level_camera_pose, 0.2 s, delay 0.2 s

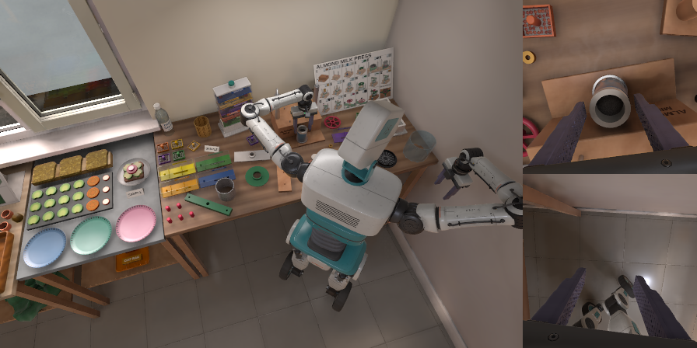R 751 1262 703, 0 100 0, 18 0 -98, 70. L 153 1294 1119, 0 100 0, -97 0 -23, 70. Base. Camera 1391, -5 84 54, 100 5 0
R688815426500600500518500402070 L538823530500600500403500477070 B500500500

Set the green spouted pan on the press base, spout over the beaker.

L540816529500600500402500479070
